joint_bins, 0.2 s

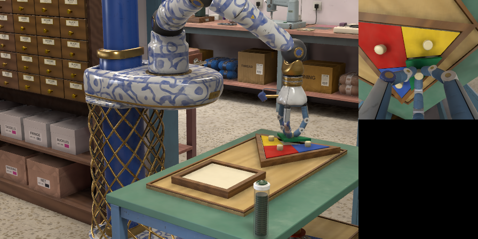R joints -144 -66 -124 104 -71 54 -46, 520 29 61, 0 -1 -100, -18 98 -1, 12, tips 0 -12 146, 12 7 146, -14 9 146. Torso joints 524. Base. Camera 1363 -1557 578, -61 75 -26, 78 63 -1

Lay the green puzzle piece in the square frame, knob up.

138 133 135 130 133 133 112 0 128 128 128 128 128 128 128 128 128 128 128 128 128
